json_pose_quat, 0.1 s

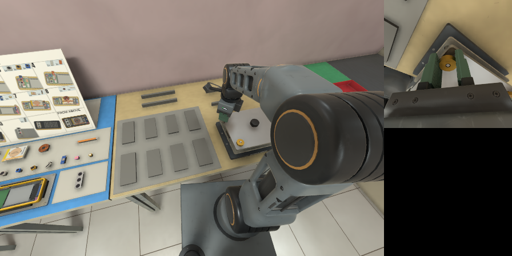R 398 -3 83, 0 0 -100, 85 -53 0, 26. Base. Head -4 54. Camera 12 161 548, 58 -4 -81, -7 -100 0
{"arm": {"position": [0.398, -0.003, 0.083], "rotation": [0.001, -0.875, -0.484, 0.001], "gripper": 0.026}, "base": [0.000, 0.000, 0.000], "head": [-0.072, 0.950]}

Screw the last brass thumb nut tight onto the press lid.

{"arm": {"position": [0.398, -0.003, 0.082], "rotation": [0.001, -0.969, -0.249, 0.001], "gripper": 0.020}}
